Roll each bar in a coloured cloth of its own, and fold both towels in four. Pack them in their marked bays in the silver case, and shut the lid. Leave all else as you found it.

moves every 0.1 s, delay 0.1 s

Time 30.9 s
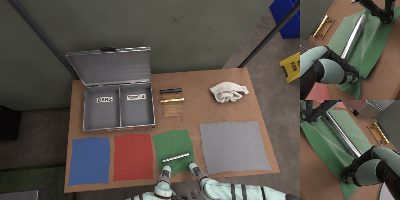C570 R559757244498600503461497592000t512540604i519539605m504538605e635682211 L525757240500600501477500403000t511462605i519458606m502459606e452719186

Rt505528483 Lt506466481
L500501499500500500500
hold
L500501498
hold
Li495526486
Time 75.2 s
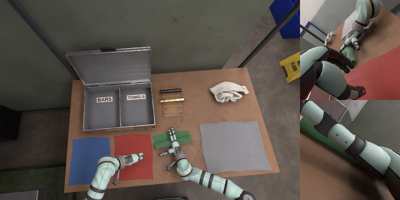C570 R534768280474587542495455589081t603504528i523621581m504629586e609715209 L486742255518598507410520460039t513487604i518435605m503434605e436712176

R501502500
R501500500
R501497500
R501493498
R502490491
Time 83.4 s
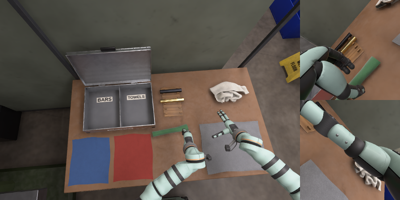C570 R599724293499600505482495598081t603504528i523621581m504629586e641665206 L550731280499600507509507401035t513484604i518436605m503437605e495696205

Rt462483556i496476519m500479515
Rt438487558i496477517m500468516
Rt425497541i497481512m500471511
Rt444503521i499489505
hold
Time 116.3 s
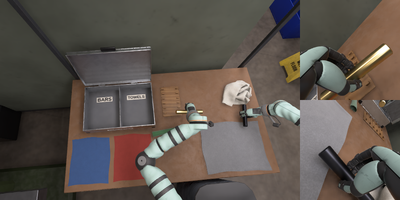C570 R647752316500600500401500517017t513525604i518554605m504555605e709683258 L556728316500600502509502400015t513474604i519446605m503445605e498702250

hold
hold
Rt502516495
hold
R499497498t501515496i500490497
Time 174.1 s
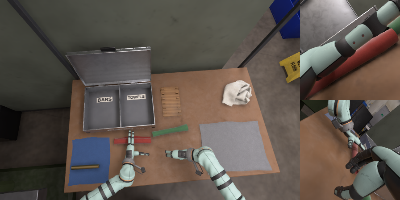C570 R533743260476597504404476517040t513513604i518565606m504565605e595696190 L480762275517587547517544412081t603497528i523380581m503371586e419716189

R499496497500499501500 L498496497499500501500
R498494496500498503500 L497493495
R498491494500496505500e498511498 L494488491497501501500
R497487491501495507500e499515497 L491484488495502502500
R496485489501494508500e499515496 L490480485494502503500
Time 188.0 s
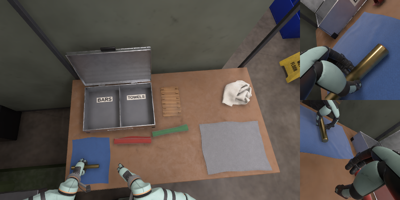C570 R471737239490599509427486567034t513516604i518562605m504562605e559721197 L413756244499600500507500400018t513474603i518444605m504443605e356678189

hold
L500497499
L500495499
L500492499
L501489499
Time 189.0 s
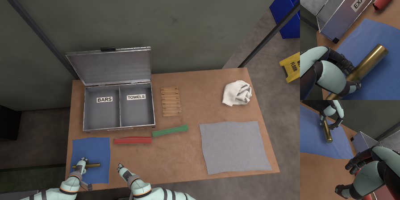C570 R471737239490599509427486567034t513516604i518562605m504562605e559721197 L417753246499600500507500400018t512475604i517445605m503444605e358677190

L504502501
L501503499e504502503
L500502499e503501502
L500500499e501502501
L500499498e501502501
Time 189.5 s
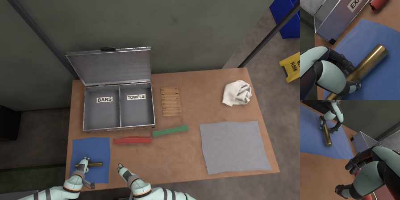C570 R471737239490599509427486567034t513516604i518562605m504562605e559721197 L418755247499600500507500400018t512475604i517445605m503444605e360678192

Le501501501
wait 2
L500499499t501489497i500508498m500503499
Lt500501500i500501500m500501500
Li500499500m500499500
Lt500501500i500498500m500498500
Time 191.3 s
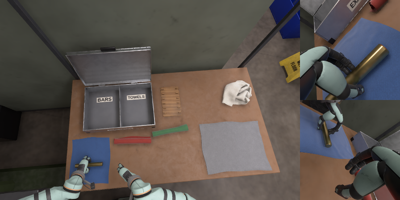C570 R471737239490599509427486567034t513516604i518562605m504562605e559721197 L418756247499600500507500400032t512483604i517438605m503438605e360679192

R494500497500502499500 L500488498
R492500496499502499500 L500485498t501501500
R491501496499502499500 L499484498
R487502496499504499500 L496487495
R482503495499506499500 L493491491500502500500
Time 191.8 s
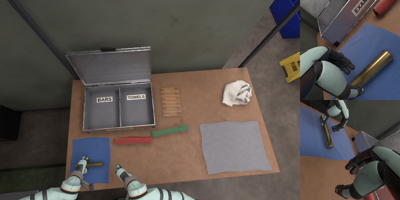C570 R467738238491599509429488569034t513516604i518562605m504562605e555722199 L418749246500600500507500400033t513484604i517438605m503438605e359675191

R478505494498507499500 L490495489500503500500
R475506494498508498500 L488497487500503500500
R474506493498508498500 L487498486500504500500
R474506493498508498500 L487499485500504500500
R475507493497509498500 L488499485500504500500
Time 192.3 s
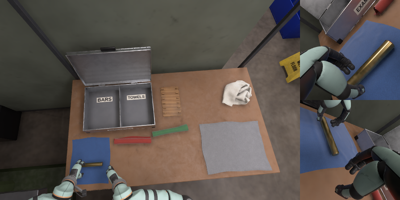C570 R455742235495600506439493579034t513516604i518562605m504562605e541724203 L412747241500600500502500400034t513484604i517438605m503438605e352673185

R475507493497509498500 L488499486500504500500
R476508494498508498500 L488501485499504500500
R477509494498507499500 L489502484499503500500e492497488
R480511494498507499500 L491504485499503500500
R483512494499506499500 L493506486499503500500
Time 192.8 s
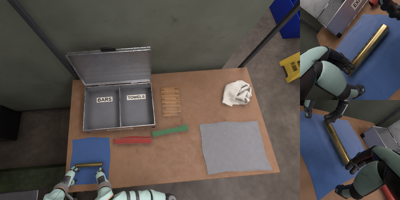C570 R441747232500600501453499588034t513516604i518562605m504562605e524726204 L405748233500600500495500400034t513484604i517438605m503438605e345672176

R490510496 L496508490
R497507498 L500507495
R500506499500500501500 L502507499
R501507499 L501507500
R501507499 L501506499
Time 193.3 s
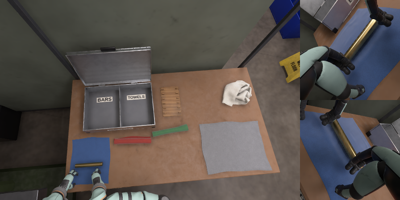C570 R436752230501600499457501590034t513516604i518562605m504562605e518728203 L403752229500600499492499400034t513484604i517438605m503438605e343674174

R501506499 L500506499
R501505499 L500505499
R501504499 L501504499
L502502499
R502501499 L501501499
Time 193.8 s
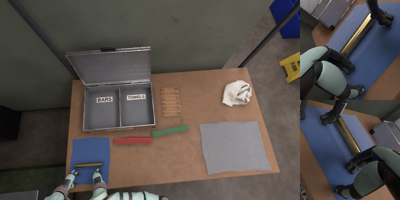C570 R436757230500600499457501590034t513516604i518562605m504562605e519729202 L403757229500600499492499400034t513484604i517438605m503438605e344676174

L501501499i501499500
hold
R501501500
hold
Rt500503500i500498500m500498500 Lt500498501i500501501m500502501
Rt500505500i500496500m500496500 Lt500496500i500504500m500504500
hold
Rt500504500i500496500m500496500 Lt500495500i500505500m500505500
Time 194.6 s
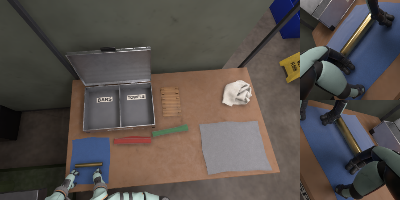C570 R436757230500600500457500590031t513517604i518562605m504561605e519729202 L403757229500600500492500400032t513483605i518439605m503439605e344677174

Rt500504500i500496500m500496500 Lt500496500m500505500
Rt500504500i500496500m500496500 Lt500496500i500504500
Rt500504500i500495500m500496500 L501502498t500496500i500506500m500505500
Rt500504500i500495500m500496500 Lt500496500m500505500
Rt500504500i500494500m500496500 Lt500496500i500504500m500505500
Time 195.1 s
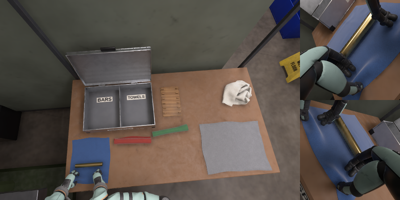C570 R436757231500600500457500590022t513523604i518559605m504555605e519729202 L403757229500600500492500400021t513478604i518442606m503445605e344677174

Rt500504500i500498499m500496500 Lt500496500i500500499m500505500
Rt500504500m500496500 Lt500496500m500505500
Rt500504500m500496500 Lt499496500m500505500
Rt500504500i499500500m500496500 Lt500496500m500505500
Rt500504500i500501500m500496500 Lt500495500i500499500m500505500
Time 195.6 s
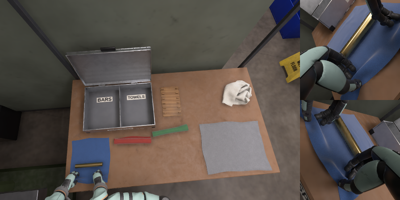C570 R436757231500600500457500590014t513527604i518558605m504550605e519729202 L403757229500600500492500400013t513473605i518443605m503452605e344677174

R500501500t500504500m500495500 Lt500495500m500505500
Rt500505500m500495500 Lt500495500m500505500
Rt500506500m500495500 Lt500494500m500505500
R501501500t500506500i500501501m500495500 Lt500494500m500505500
Rt500507500m500495500 Lt500493499i500499500m500501499
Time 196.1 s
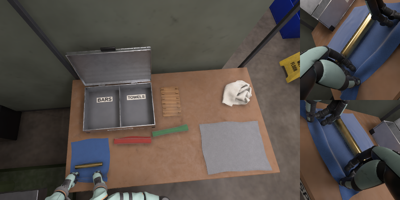C570 R436757230500600499457501590007t513531605i518558605m504544606e518729202 L403757229500600499492499400005t513468605i518442605m503458606e344677175

Rt500508499i500501500m500495499 Lt500494498i500501500m501503499
Ri500497499m500497499 Lt500490497i500504500m501504498
Rt501513496i500492499m500494498 Lt500488496i500507499m501506498
Rt501516494i500491498m500493497 Lt500488496
Rt500515495
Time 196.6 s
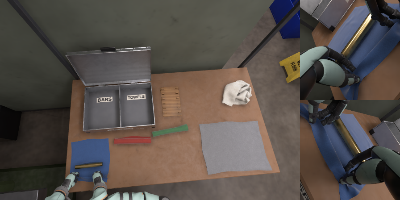C570 R436757230500600499457501590004t513534606i518558605m503542606e518729202 L403757229500600500492500400001t514465605i518444605m504459606e344677175

Rt499512496i500495499 L501502498m500506498
R501501499
hold
Lt498493497
R501501499t499511496 Li500502499
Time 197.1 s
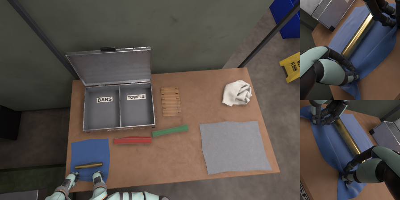C570 R436757231500600500457500590000t514540605i518552605m502540606e518729202 L403757229500600500492500400000t516460604i518447604m503461605e344677175

L501502498
hold
R500501499
Li500502500
Rm502495498
L501502498
hold
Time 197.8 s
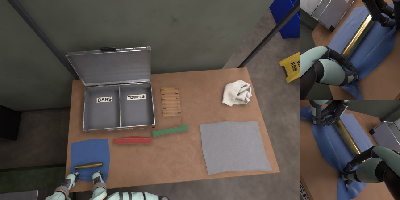C570 R435757231500600500457500590000t514540605i518552605m502540606e518729202 L404757229500600500492500400000t516459604i518447604m503462605e344677175

R500501499
L501501498
hold
hold
R500501499 L501502499
hold
R500501498 L501501498
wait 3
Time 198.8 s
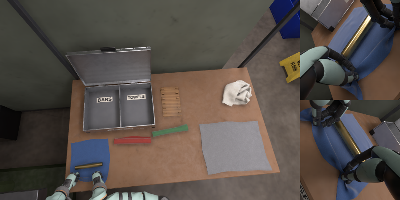C570 R435757231500600500457500590000t515540605i518552605m503540606e518729202 L404757229500600499492499400000t516459604i518447605m503462605e344677175

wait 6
R500500499 L501500499
R501498500 L501499499
R501495502 L500496499
R501492503t499510496 L500492500500501500500
R502489503 L501489501501501500500
R502487504 L501488501501501500500
R501487505501500500500 L500488502
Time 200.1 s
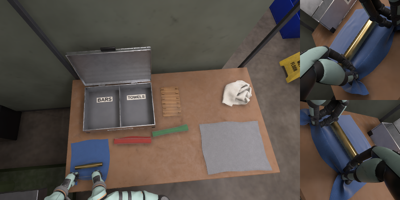C570 R435755232500600499457501590000t515541604i518553605m504538605e518728203 L404755229500600499491499400000t516459603i518447605m503463605e344675174

R501488506 L499488503
R501489507 L500489506
R501490508 L500490508
R501491507 L501491507
R501492506 L501491506
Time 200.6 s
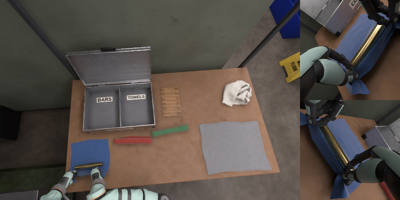C570 R435748236500600500457500590000t514543604i518553605m504536604e517724205 L403749232500600500490500400000t516458603i518447605m503463605e344672174

R500494504 L500493504
R500495501
R501497500 L501498500
hold
hold
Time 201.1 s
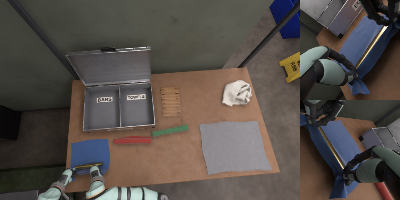C570 R435746238500600500457500590000t514543604i518553605m504536604e516723206 L403747235500600500490500400000t516458603i518447605m503463605e344671174

L501498499
hold
hold
hold
R502499499
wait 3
R501498500 L501498500e504497504
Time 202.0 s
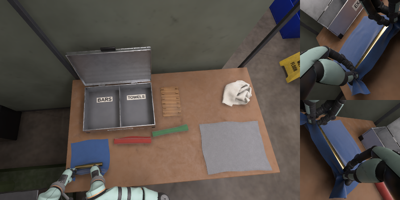C570 R435746239500600500457500590000t514543604i518554605m504536604e516723206 L403747235500600500490500400000t516458603i518447605m503463605e344671174

R501497502499500500500 L501498502499500500500e505496505
R500496506497500499500 L500497505497500501500e505498506
R500496508496500499500 L500496508496500501500e507496508
R500497510496500498500 L500497511495500501500e507496509
R500496512495500498500 L500495512495500501500
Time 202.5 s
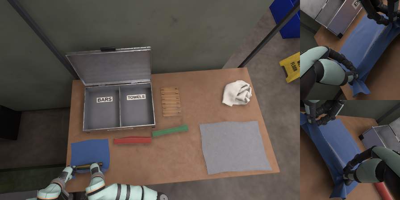C570 R435745242502600495458505590000t514543603i518554605m504536604e515721207 L403746238499600495490495401000t516458603i518447605m503463605e346669176

R500498513494500498500 L500498512494500501500
R499499513495500497500 L500499513493500500500
R499502512495500497500 L500501512493500500500
R500503511494500497500 L500503511493500501500
R500504511493500497500 L500505511493500502500
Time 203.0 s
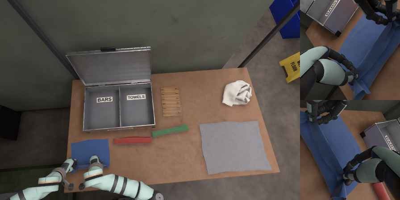C570 R434746248507599485458516589000t514543603i518554605m504536604e509715209 L402746244499599483490483402000t516458603i518447605m503463605e351667182

R500505510493500497500 L500506511493500501500
R500507509495500498500 L500506510494500501500
R500507509497500499500 L500506509497500501500
R501507508501500500500 L500507508501500500500
R501506507505500502500 L500507507505500499500
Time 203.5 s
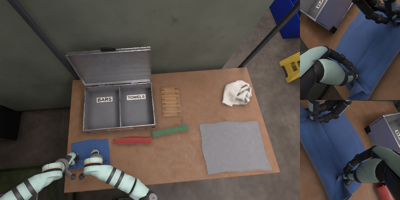C570 R433751255512596474459529587000t514543603i518554605m504536604e503711209 L401751251497596472490472405000t516458603i518447605m503464605e357670188

R501506505506500503500 L500506506507500500500e501506502
R502506504506500503500 L500506504507500500500e501505502
R502504503505500502500 L501504502505500499500
R501502501503500502500 L501502501503500500500
L501500500502500500500
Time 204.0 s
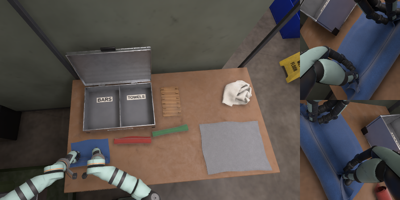C570 R433754258508598483458518589000t514543603i518554605m504536604e505714209 L401755254498598482490482402000t516458603i518446605m503464605e357672189

R501499498501500500500
hold
hold
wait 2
R501498500t500505498m500501500 L501498500t498496498m500500499
R501498501t499495500i499498499m499508501 Lt497505501i500501500m500493501
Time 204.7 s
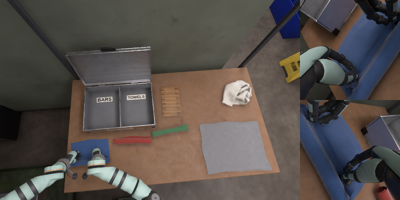C570 R433755258508599485458517589000t514543603i518554605m504536604e505714208 L401755254498598483490483402000t516458603i518446605m503464605e357673189

R501498501t499489501i499500500m499515502 L501498501t497514502i500500501m500485501
R501498501t499486500i500501500m500517501 L501498501t497517502i500499501m500486501
Rt499481501m500513502 L501498501t497518501m500485500
R501498500t499487500m500507500 L501498501t499509500i500499500m500492500
R500498501t499493500m500503500 L501498501t499506499m500496500
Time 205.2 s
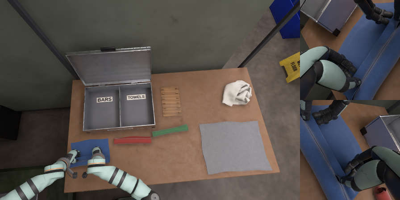C570 R433755259508598484458517589009t513531604i518554605m503552605e505714208 L401755255498598483490483402012t513472605i518446606m503449605e357673189

R500497501t500497500 Lt500502500
Lt500499500
R502498499 L501498499
hold
hold
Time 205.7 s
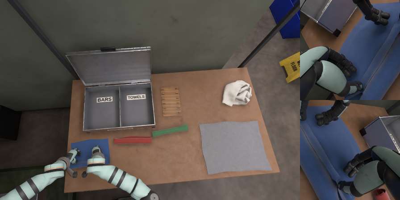C570 R433754260508598484458517589018t513524604i518554605m503554605e504713209 L401755256498598483490483402019t513477605i518445606m503445605e357673189

hold
hold
hold
hold
hold
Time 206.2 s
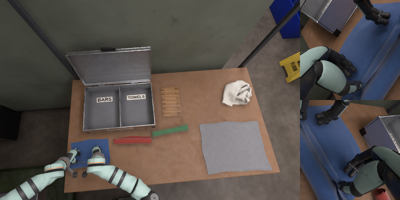C570 R433754260508598485458517589018t513524604i518554605m503554605e504713209 L401755256498598483490483402018t513476605i518445606m503445605e357673189

hold
R501498500t500494500i500507500m500507500 L501497500t500506500i500495500m500495500
R501496501t500488500i500512500m500512500 L501496501501500500500t500511500i500489500m500489500
R501494502501500501500t500488500i500513500m500513500 L501495502502500500500t500513500i500488500m500488500
R501493504502500502500m500508500 L501493503502500500500i500491500m500491500
R501489504503500502500 L501489504503500500500
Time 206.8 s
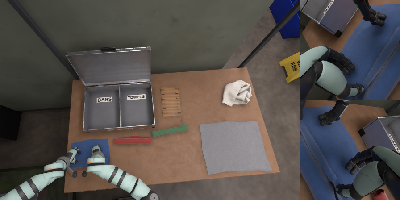C570 R433753261507599485458517589037t513515604i518564605m503564605e504713209 L401754257498599484490484402036t513484605i518436606m503436605e357673189

R501485502503500501500 L500485503503500500500
R502483500503500501500 L500482501503500500500
R502482498503501501500 L500480500
R502486491504502503500 L499476498
R500491482506504505500 L498472497499501500500
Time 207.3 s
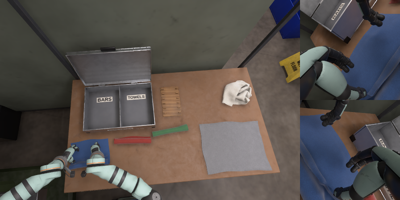C570 R433746263505599491458511590045t513511604i518568605m503568605e506711210 L401746259498599489490489401045t513489605i518432606m503432605e356670187

R499495477507505505500 L498469497498502500500
R499497476507505505500e510513495 L498468497497502500500
R498497475507505506500e508513494 L497467497497502501500
R497497475507506506500e505514493 L497468497498502501500
R496498476507506505500 L498468497497502500500
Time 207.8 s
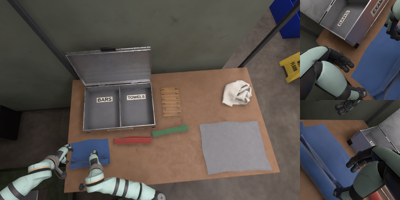C570 R431744252494600504466494594045t513511604i518568605m503568605e512719207 L399730258498599485487485402045t513489605i518432606m503432605e354662183

R495499477507506505500 L498468497496502500500
R492500479507506506500 L499468497496502501500
R489501480507507506500 L500468496496501501500
R488502480507507505500 L501468496496501501500e506486499
R488503481507507505500 L500469496496501501500e507486500
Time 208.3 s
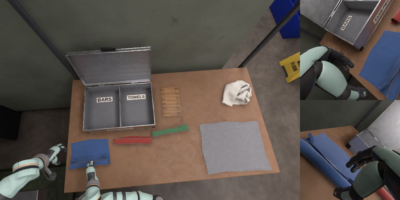C570 R427744240484597519479478595045t513511604i518568605m503568605e510727202 L397713256497598479484479404045t513489605i518432606m503432605e354655181

R489502483506506505500 L500472496497501501500
R491501485505505504500 L501477497497501501500
R494500490504503503500 L501484498
R497500494502502502500 L501490499499501501500
L501494499
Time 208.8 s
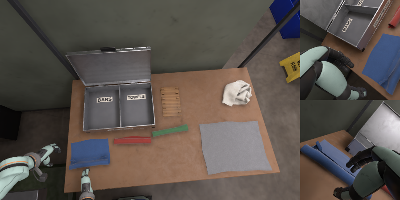C570 R421745232479593531491467594045t513511604i518568605m503568605e505732195 L397700254495596474483473405045t513489605i518432606m503432605e357649180

L501497499500500500500
hold
hold
Rt512485500i499509500m500514500
Rt512484500i500513499m500517500
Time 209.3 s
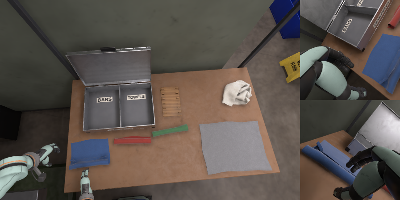C570 R420746232479593531492467594045t513511604i518568605m503568605e504733195 L397699254495596473482473405045t513489605i518432606m503432605e357649180

Rt512480498i501517498m500517500
Rt511481494i502517496m501517497
Rt511482493i502517495m501517496
Rt511485492i502516494m500517495
Rt510491493i502516492m500517493
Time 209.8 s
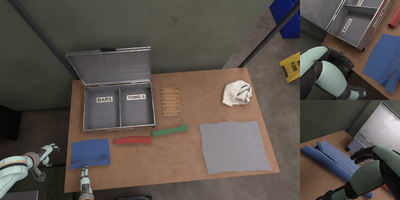C570 R420746232479593531492467594081t532483600i520593601m504596603e504733195 L397699254495596473482473405045t513489605i518432606m503432605e357649180

Rt513493493i502515491m500516492
Rt513496493i501514490m500513493
Rt511498495i501512490m500509496
Rt512497492i501510490m500506497
Rt511499493i501507493m500505498
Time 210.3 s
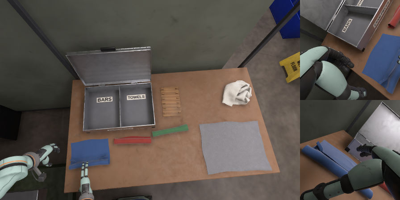C570 R420746232479593531492467594081t550479592i522615587m504617594e504733195 L397699254495596473482473405045t513489605i518432606m503432605e357649180

Rt511499492m500505497
R501499499t509500495i500502498m500505497
R501500499501500501500t507501496m500505497
R500501500t507500495m500504497
R500502500501501501500t509498491m500504496
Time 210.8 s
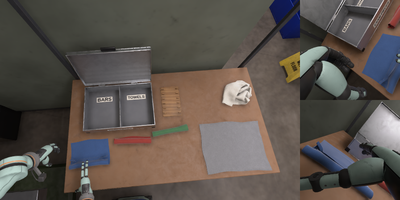C570 R420746232479592532493466594081t565483586i522621582m504624590e504733195 L397699254495596473482473405045t513489605i518432606m503432605e357649180

R499502501502501501500t510500491m500504497
R499503501502500501500t511502491
R499503501502500501500t510503490
R499503501502501501500t510501488
R499503501502501501500t509499487m500500499
